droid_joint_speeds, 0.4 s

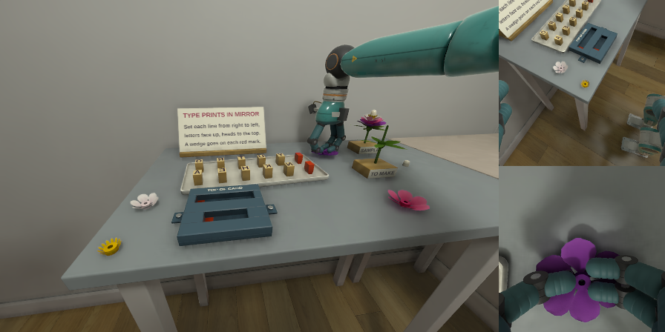R joints 74 52 -47 51 -107 88 -90, 610 -386 10, 0 1 -100, 19 -98 -1, 8, tips 0 -14 129, 12 12 129, -12 12 131. L joints 21 69 24 131 -70 81 -115, 362 234 240, 28 -69 -67, -95 -32 -7, 126, tips 0 75 145, 12 -74 147, -12 -74 147. Torso joints 454. Base. Head -17 26. Camera 194 -27 209, 86 -26 -44, -29 -96 0

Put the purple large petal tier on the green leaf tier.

[0.02, 0.34, 0.11, 0.54, 0.15, 0.31, 0.48, 0.94, 0.000, 0.000, 0.000, 0.000, 0.000, 0.000, 0.000, 0.000, 0.000, 0.00, 0.00, 0.00, 0.00, 0.00, 0.00, 0.00, 0.00, 0.000, 0.000, 0.000, 0.000, 0.000, 0.000, 0.000, 0.000, 0.000, 0.000, 0.000, 0.000, 0.000, 0.00, 0.00]
